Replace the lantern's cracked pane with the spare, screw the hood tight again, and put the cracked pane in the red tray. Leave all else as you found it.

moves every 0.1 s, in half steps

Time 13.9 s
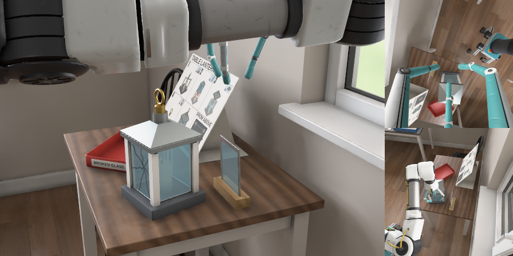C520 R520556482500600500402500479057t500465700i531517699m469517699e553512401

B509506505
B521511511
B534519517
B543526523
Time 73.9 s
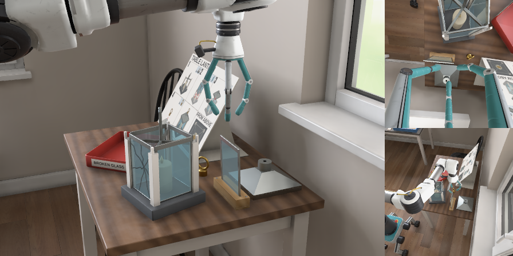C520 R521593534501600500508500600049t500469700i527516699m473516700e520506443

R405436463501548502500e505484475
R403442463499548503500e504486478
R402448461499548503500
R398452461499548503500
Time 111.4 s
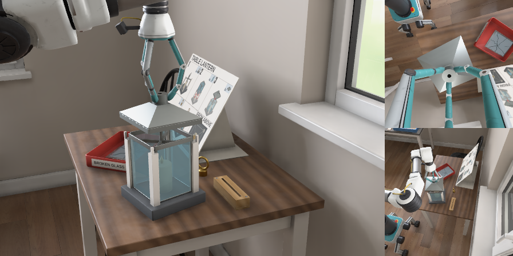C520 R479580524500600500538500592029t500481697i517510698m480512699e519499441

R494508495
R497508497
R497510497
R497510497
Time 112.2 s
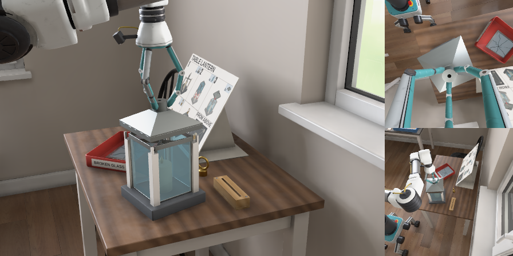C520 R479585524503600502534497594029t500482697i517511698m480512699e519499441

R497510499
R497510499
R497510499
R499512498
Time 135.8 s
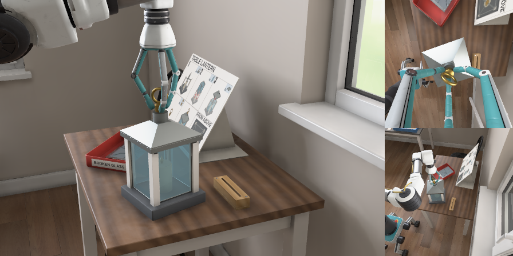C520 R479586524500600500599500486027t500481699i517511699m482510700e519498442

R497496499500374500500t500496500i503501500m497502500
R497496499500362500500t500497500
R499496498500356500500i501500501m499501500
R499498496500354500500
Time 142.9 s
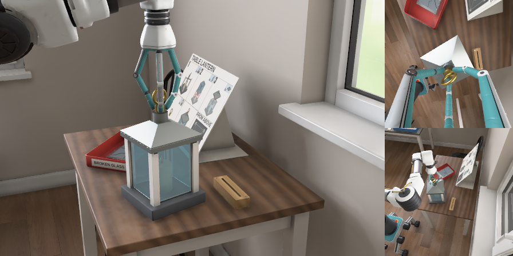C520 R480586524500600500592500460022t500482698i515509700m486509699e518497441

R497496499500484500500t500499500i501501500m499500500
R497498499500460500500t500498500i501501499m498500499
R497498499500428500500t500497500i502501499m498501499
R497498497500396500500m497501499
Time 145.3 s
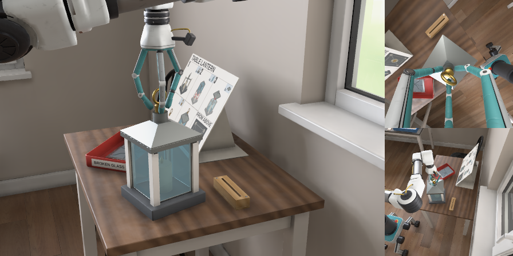C520 R479586524500600500432500426034t500476699i521512700m480512699e519501441

R499498496500354500500
R497498497500354500500
R499498496502354499500
R499496496502378499500
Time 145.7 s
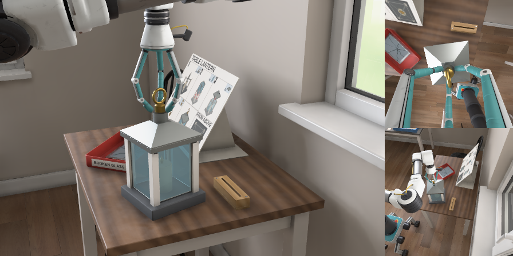C520 R479586524500600500498500400034t500476699i521512700m480512699e519502441

R499496498500422500500
hold
R497498499500488500500
hold
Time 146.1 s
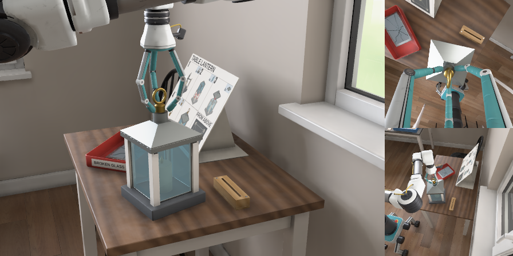C520 R480586524500600500532500405034t500476699i521512700m480512699e519502442

hold
Rt500502500i497499499m501499500
R499496498500502500500t500504500i495498499m503498500
R499496498500504500500t500504500i495498500
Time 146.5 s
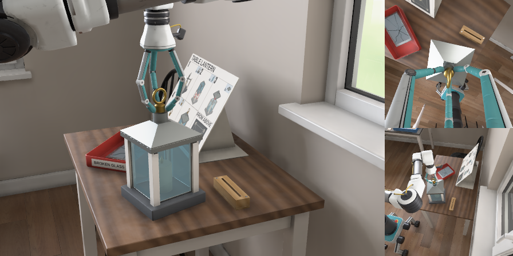C520 R479586524500600500532500405030t500479699i518511699m481511699e519502441

R499496496500506500500t500504500i497498500m503498500
R497498497500516500500t500504500i497498500m503498500
R497498497500530500500m503498500
R497498499500556500500t500503499i495497499m504498499
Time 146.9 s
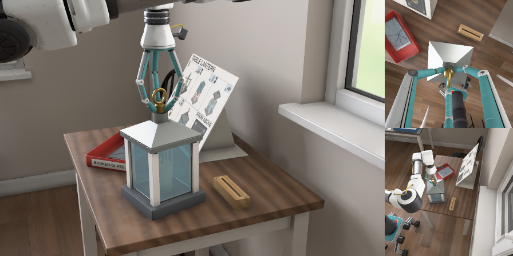C520 R479586524500600500521500402023t500483699i516509700m485509699e519502441

R497498499500582500500t500508497i488494496m510494496
R499498498500610500500t500513496i481491493m515490494
R499496496500630500500t500513496m515489494
R499496496499640498500t500512496i481492493e500500500
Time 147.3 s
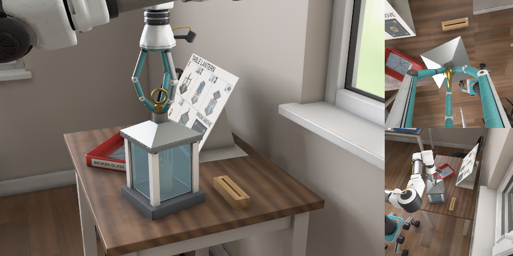C520 R479586524500600500460500408020t500484699i515507699m486508699e519501442

R499496496499644498500t500511496i482492493m514491494
R499496496500646500500
R499496496500648500500
R497496497500648500500
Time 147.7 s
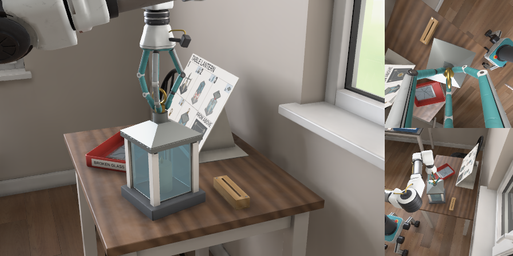C520 R480586524500600500406500467019t500484698i514508699m486508698e519501441

R497496497500646500500t500512496i482492493m515491494e501504502
R497496497500646500500t500511497i483493494m514491495
R497496497500646500500
R497496497500648500500
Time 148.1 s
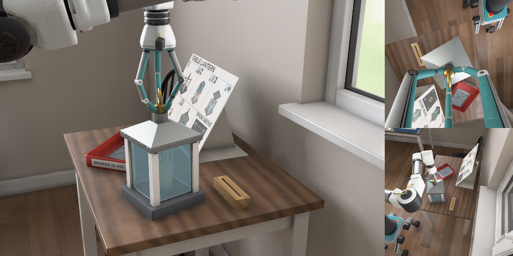C520 R480586524500600500412500548020t500484699i514508699m486508699e519501442

R497496497500648500500
R497496497500648500500
R497496497500646500500
R497496497500646500500
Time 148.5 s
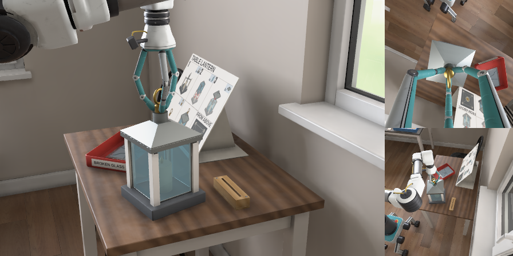C520 R480586524500600500476500597020t500484699i514508699m485508699e519500442

R497496497500646500500
R497496497500648500500
R497496499500648500500e500502500
R497496499500648500500
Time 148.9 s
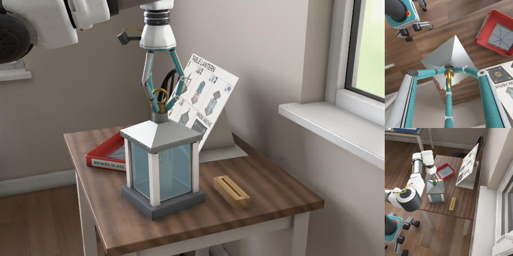C520 R480586524500600499556501583020t500484699i514508699m485508699e519499442

R497496499500646500500
R497496499502646499500
R497496499502646499500
R497496499500646500500
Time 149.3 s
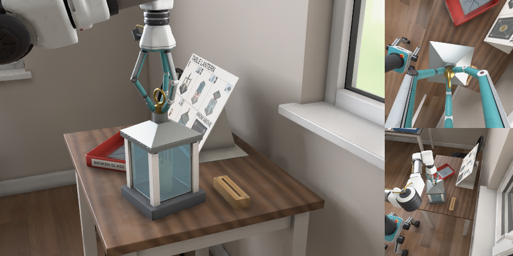C520 R479586524500600500599500514020t500485699i514508699m485508699e519498442

R499496498500640500500i483492493m515492494
R499496498500602500500
hold
hold
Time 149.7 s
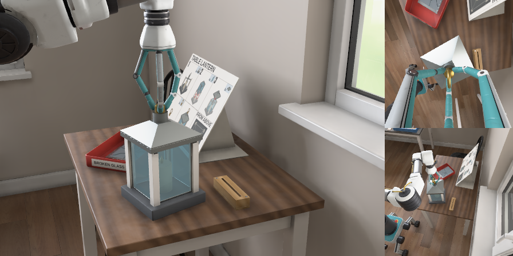C520 R479586524500600500592500461020t500485699i514508699m486508699e518497442

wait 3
Rt500505498i491496497m508496497
R499496496500498500500t500501500i500500501m500500501
R499496496500488500500t500499500i501501500m499500500
R497498499500474500500t500499500i501501500m499501500
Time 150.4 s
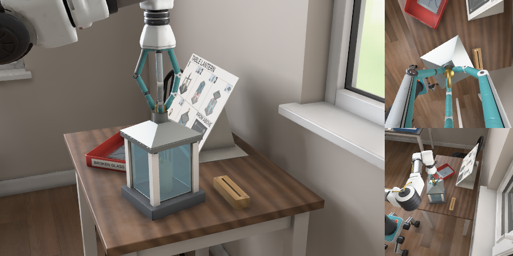C520 R479586524500600500592500461022t500483699i516509700m484509699e518497442

R497498499500444500500t500498499i501501499m498501499
R497498499500412500500t500498500i502501500
R499496496500384500500t500496500i503502500m497502500
R499498496500368500500i503502500
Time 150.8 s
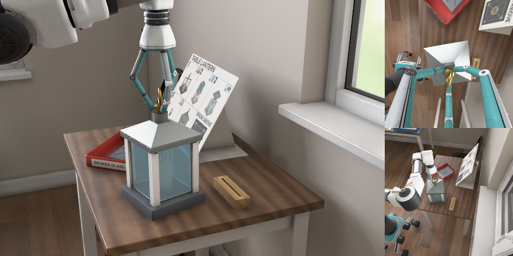C520 R479586524500600500600500503028t500480699i518510699m482510699e519498442

R499498496500360500500t500497501e504514499
R497498497500356500500
R497496499500354500500i501500500
R497498497500352500500t500499500m499500501
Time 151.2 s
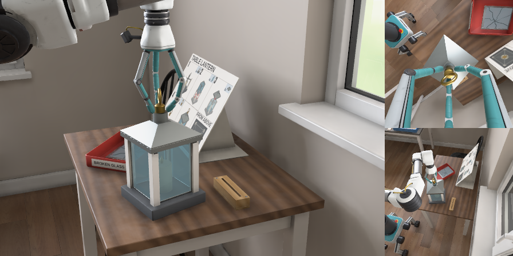C520 R480586524500600500567500574033t500477700i520512699m481511699e519500442

R497496499500352500500
R497498497500354500500m499500500
R499498496500354500500
R499498496500354500500
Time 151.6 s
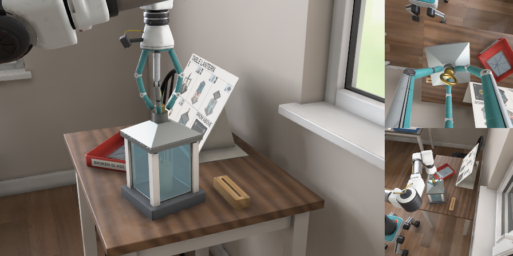C520 R479586524500600500490500599034t500476700i520512699m479511699e519500442

R499496498500354500500
R497496499500354500500
R497496499500354500500
R497498497500352500500
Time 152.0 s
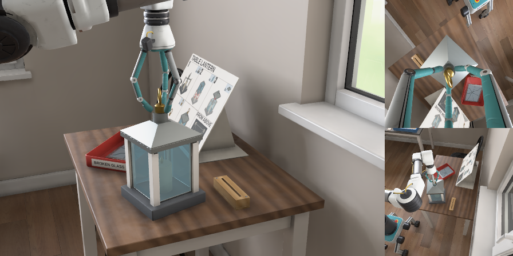C520 R479586524500600500420500559035t500476700i520512699m479512699e519500442

R499498496500352500500
R499498496500354500500
R499496498500354500500e502508499
R497496499500354500500
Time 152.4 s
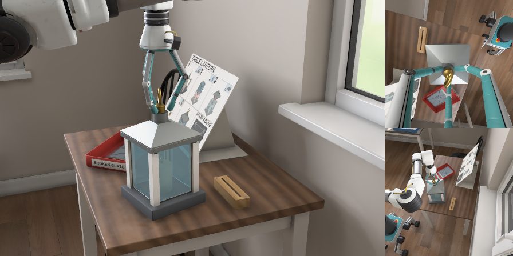C520 R480586524500600500402500480035t500476700i520512699m479512699e519501442

R497496499500354500500
R499498496500354500500
R499498496502354499500
R499496496502352499500
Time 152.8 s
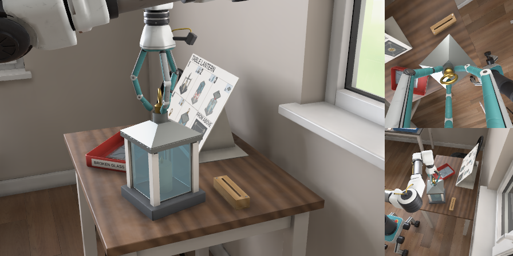C520 R479586524500600500449500414035t500476700i520512699m479512699e519501442

R499496496500352500500
R497496499500360500500
R497498499500400500500
hold
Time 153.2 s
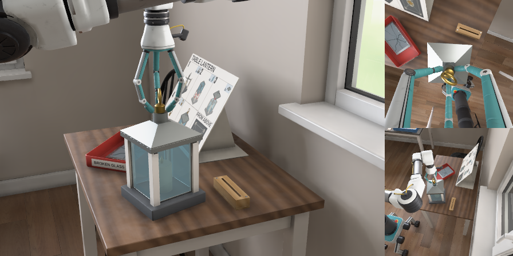C520 R479586524500600500523500403035t500476700i520512699m479512699e519502442

R499498496500480500500
R499496496500494500500
hold
hold
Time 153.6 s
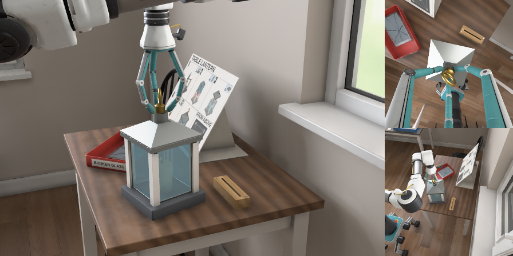C520 R479586524500600500532500405035t500476700i520512699m479512699e519502442

hold
Rt500505500i496498500m504498500
R499498498500502500500
R499498498500504500500t500505500i496498500m504498500
R497498497500506500500t500504500i496498500m504498500
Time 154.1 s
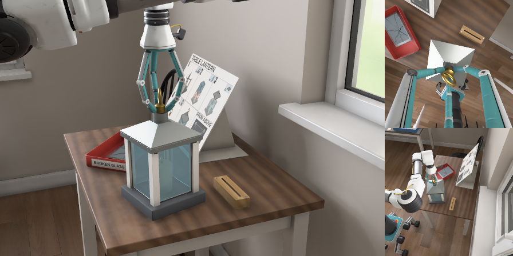C520 R480586524500600500531500405026t500481700i517510699m483510699e519502442

R497498497500516500500t500501500i499499500m501500500
R497496497500528500500t500506498i493496498m507496498
R499498496500556500500t500511496i486492495m513492495e501504497
R499498496502582499500t500513495i483491493m515491494
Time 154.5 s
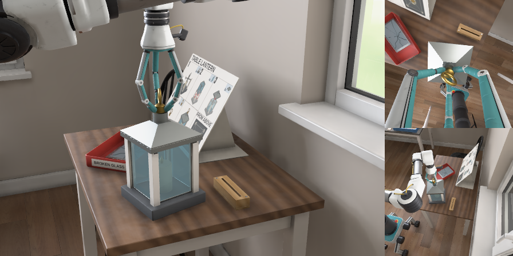C520 R479586524500600500517500401020t500483699i515508699m486508699e519502442

R499496496502606499500t500513495i483492493
R499496496500620500500
R499496496500628500500t500514496i482492493m515491494
R499496496500632500500t500515495i480490492m518490493
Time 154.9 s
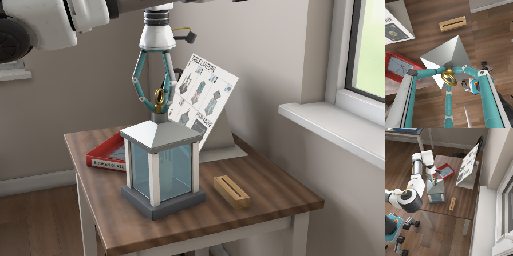C520 R479587524500600500455500411019t500484698i514508699m486508698e519501441

R499496496500634500500t500516494i479489491m519489492
R497496497500634500500t500518494i477488490m521489491
R497496497500634500500
R497496497500634500500t500517494
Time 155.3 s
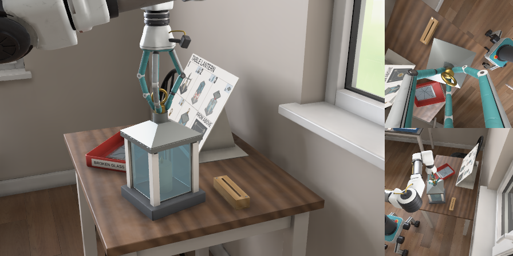C520 R480587524500600500406500466019t500484698i514508699m486508698e519501442

R497496497500634500500e501504502
R497496497500634500500
R497496497500634500500
R497496497500634500500
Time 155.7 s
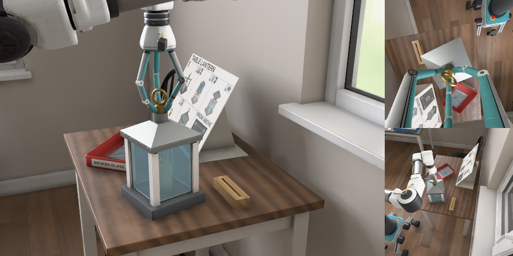C520 R480587524500600500409500541019t500484698i514508699m486508698e519501442

R497496497500632500500
R497496497500632500500
R497496497500634500500
R497496497500634500500
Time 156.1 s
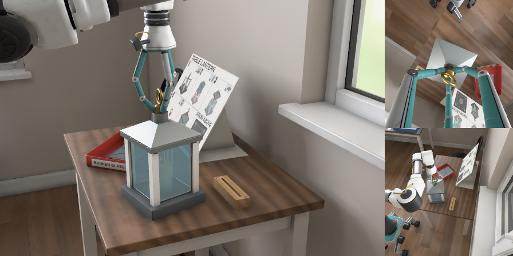C520 R480587524500600500461500592019t500484698i514508699m486508698e519500442

R497496497500634500500
R497496497500628500500
R497496499502604499500
R497496499502576499500
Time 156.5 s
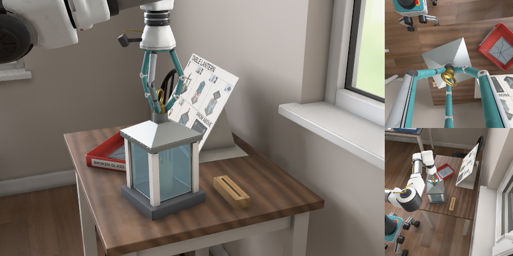C520 R480587524500600499525501597019t500484698i514508699m486508698e519499442

R497496499500554500500e502508499
R497496499500546500500
R497496499500542500500
R497496499500540500500
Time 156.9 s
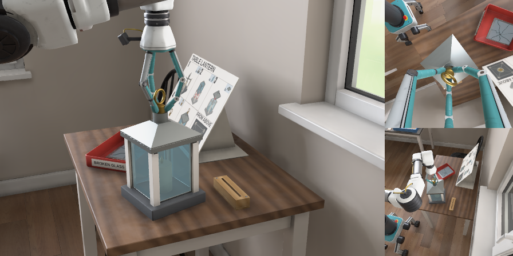C520 R480587524500600500558500582019t500484698i514508699m487508698e519500442

R497496499500532500500
R497496499500524500500
R497496499500518500500
R497496499500514500500
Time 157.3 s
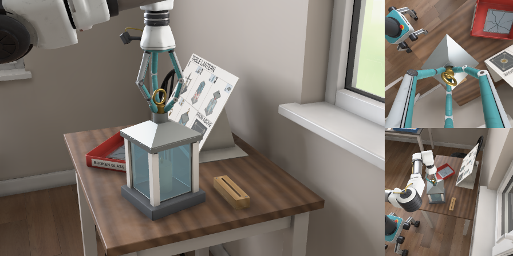C520 R480587524500600500570500571019t500484698i514508699m487508698e519500442

R497496499500514500500
R497496499502514499500
R497496499502514499500
R497496499500512500500
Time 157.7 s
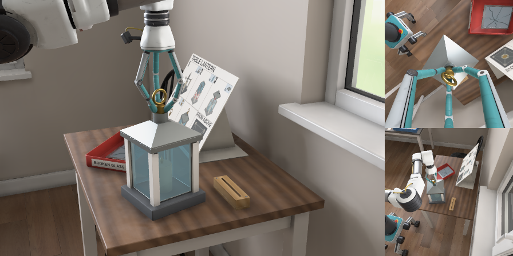C520 R480587524500600500575500566019t500484698i514508699m487508698e519499442

R497496499500514500500
R497496499500514500500
R497496499500514500500
R497496499500514500500
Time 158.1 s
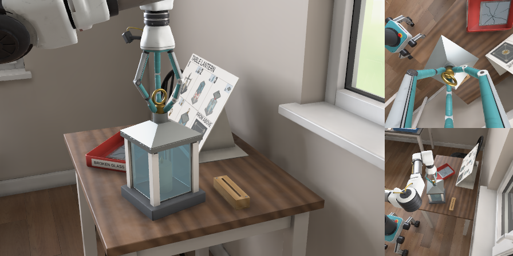C520 R480587524500600500580500560019t500484698i514508699m487508698e519499442

R497496499500514500500t500516495i476488489m521489491
R497496499500514500500
R497496499500514500500
R497496499500514500500i475489490m521487491
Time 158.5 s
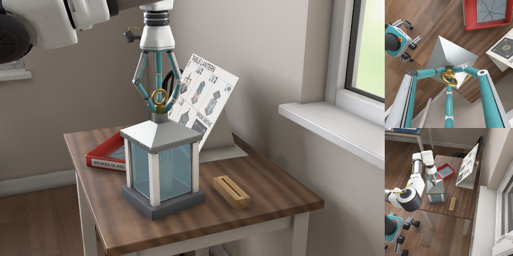C520 R479587524500600499585500553019t500484698i515507698m487509698e519499442

R497496499502514499500
R499496498502514499500
R499496498500522500500i475491490
R499496498500530500500
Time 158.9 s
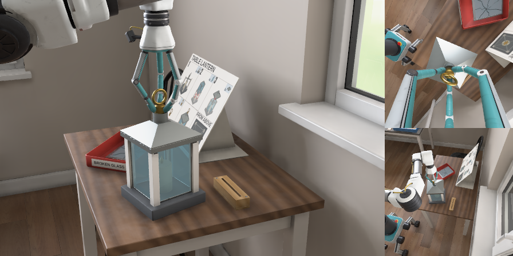C520 R479587524500600500589500546019t500484698i515506698m487510698e519499442

R499496498500536500500i474492490m520485491
R499496498500538500500
R499496498500532500500i473494490m519483491
R499496498500524500500
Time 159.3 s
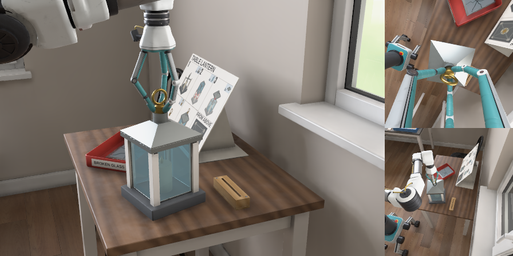C520 R479587524500600500596500527018t500485698i515505698m488511698e519499442

R499496496500518500500i473495489m518482490
R499496496500500500500
Ri472496489m518481490
hold
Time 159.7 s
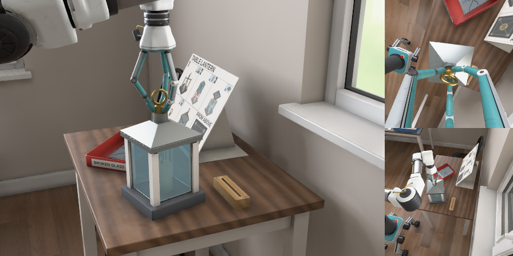C520 R479587524500600499597500523018t500485698i515506698m487510698e519499442

Rt501515495i472497489m518480490
hold
Ri474494490m518484491
Rt500507498i487498496m508491496
Rt500499500i500500501m500500501
Ri501501500m499500500
Rt500499500i501501500m499500500
Rt500499500i501502499m498501499
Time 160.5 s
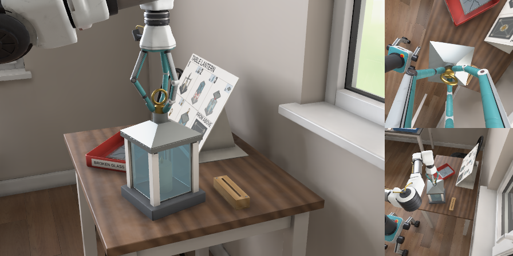C520 R479587524500600499597500524023t500483699i517506699m486511699e519499442

R497498499t500497500i501502500m497501500
Rt500490500i508507500m491504500
Rt500485501i512509501m487506501
Rt500486501i512508501m487506501
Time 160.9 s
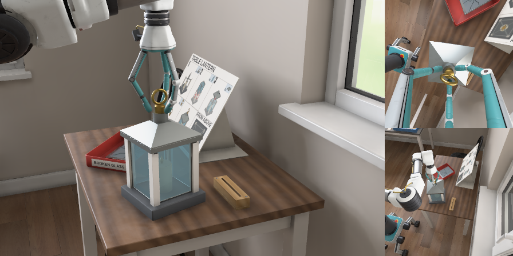C520 R479587524500600499597500524043t500472699i525513699m477515699e519499442

Ri507505500
Rm496501500
hold
R499484496
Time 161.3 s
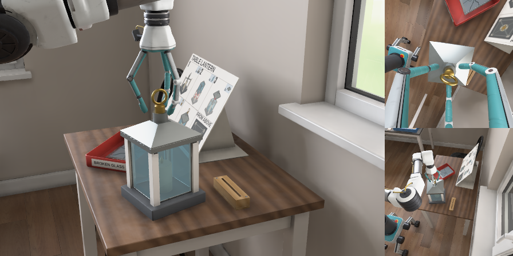C520 R479587524500600499597500524060t500464700i532518699m469518699e519499442

R499466496
R499442498
R497424499
R499414496
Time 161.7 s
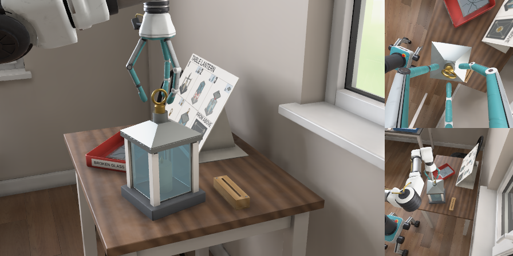C520 R479580524500600500597500524060t500464700i532518699m469518699e519498441

R496410495
R493412483
R486416469
R478426450
